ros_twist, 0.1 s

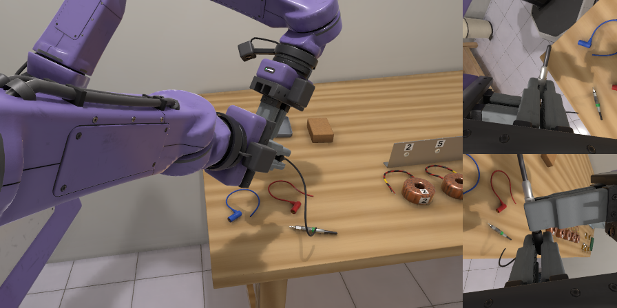R 475 165 195, 55 61 -58, 38 43 82, 11. L 447 197 199, -38 -43 -82, 55 61 -58, 9. Camera 450 -255 494, -9 81 -57, 100 8 -4

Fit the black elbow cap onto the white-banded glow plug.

right_twist: {linear: {x: 0.008, y: -0.011, z: -0.005}, angular: {x: 0.00, y: 0.00, z: 0.00}}
right_gripper: {position: 0.000}
left_twist: {linear: {x: 0.000, y: 0.000, z: 0.000}, angular: {x: 0.00, y: 0.00, z: 0.00}}
left_gripper: {position: 0.000}
